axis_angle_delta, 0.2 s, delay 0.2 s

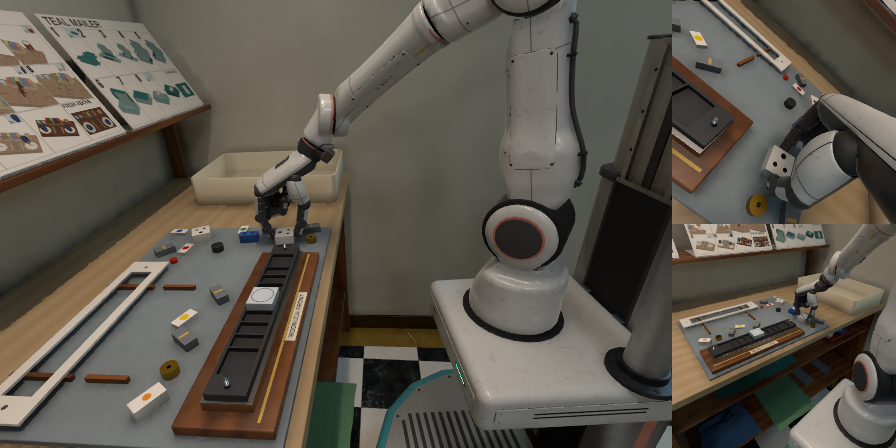R 505 -239 41, 0 0 -100, 100 1 0, 21, tips 21 37 176, 22 96 178, 9 62 95, -14 57 85, -30 58 77. Base. Camera 371 519 429, 1 -90 -45, -100 2 -6

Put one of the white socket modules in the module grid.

position: 0.0 0.0 2.7; rotation: 0.64 0.62 0.46 0.1; gripper: 0.6; thumb: 0.1 1.8 -0.4; index: 0.2 -1.8 -0.4; middle: 0.0 0.1 -0.6; ring: -0.1 0.1 -0.5; little: 0.0 0.1 -0.4
